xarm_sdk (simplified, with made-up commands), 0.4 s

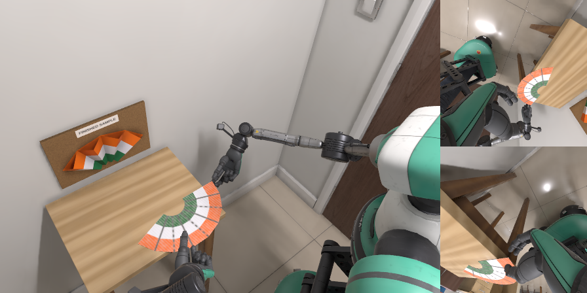R 590 -146 3, 11 99 -7, -2 -7 -100, 26, tips 15 26 124, 24 67 126, 6 67 125, -10 40 66, -21 39 60. L 491 224 232, 50 -84 -21, 29 -6 96, 42, tips 15 -19 124, 24 -75 125, 7 -75 125, -10 -40 66, -22 -39 59. Base. Camera 292 558 1002, 26 -63 -73, -90 -44 6
right.set_servo_cartesian([590.5, -146.4, 2.5, -94.0, 0.5, -6.5])
right.set_gripper_position(232)
right.move_thumb(15.4, 25.7, 124.5)
right.move_index(23.9, 66.6, 125.5)
right.move_middle(6.2, 67.1, 125.5)
right.move_ring(-9.8, 39.8, 66.0)
right.move_little(-21.0, 39.3, 59.6)
left.set_servo_cartesian([491.2, 224.0, 232.5, 102.2, 12.2, 33.5])
left.set_gripper_position(368)
left.move_thumb(15.1, -18.8, 124.4)
left.move_index(23.9, -75.1, 125.5)
left.move_middle(6.7, -75.4, 125.4)
left.move_ring(-9.9, -40.2, 66.3)
left.move_little(-21.7, -39.1, 59.3)
base.move(0.0, 0.0, 0.0)

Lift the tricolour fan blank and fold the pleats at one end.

right.set_servo_cartesian([592.0, -131.5, 1.6, -94.0, 0.5, -6.5])
right.set_gripper_position(107)
right.move_thumb(15.4, 31.8, 124.5)
right.move_index(23.9, 57.5, 125.6)
right.move_middle(6.1, 59.1, 125.5)
right.move_ring(-9.9, 39.9, 66.5)
right.move_little(-20.8, 39.3, 59.7)
left.set_servo_cartesian([491.1, 224.0, 232.3, 102.2, 12.2, 33.5])
left.set_gripper_position(365)
left.move_thumb(15.2, -18.7, 124.4)
left.move_index(23.8, -74.7, 125.4)
left.move_ring(-9.9, -40.5, 66.4)
left.move_little(-21.5, -39.1, 59.2)
base.move(0.0, -0.1, 0.0)
